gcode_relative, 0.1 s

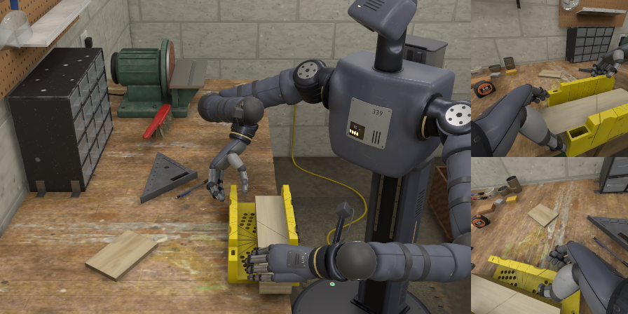R 501 -178 101, 28 66 -69, 67 -65 -36, 50, tips 15 15 124, 21 79 125, 4 80 125, -12 80 122, -27 82 109. L 603 63 83, -32 -55 -77, -69 69 -20, 96, tips 15 9 124, 21 -102 125, 4 -103 125, -12 -103 122, -28 -102 103. Camera 1267 602 842, -61 -61 -50, -71 71 0

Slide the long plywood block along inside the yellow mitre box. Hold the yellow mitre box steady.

T1 G91 G1 X-0.3 Y0.6 Z-9.4 A0.0 B0.0 C0.0 S41.3
T1 M100 (index) 0.0 -2.0 0.0
T1 M100 (middle) 0.0 -1.6 0.0
T1 M100 (ring) 0.0 -2.1 0.0
T1 M100 (little) 0.0 -1.9 0.0
T2 G91 G1 X0.8 Y-0.1 Z-10.7 A0.0 B0.0 C0.0 S71.9
T2 M100 (thumb) 0.1 -5.9 0.5
T2 M100 (index) -0.1 3.3 0.6
T2 M100 (middle) 0.0 3.2 0.1
T2 M100 (ring) 0.0 3.3 0.1
T2 M100 (little) 0.9 1.9 1.1
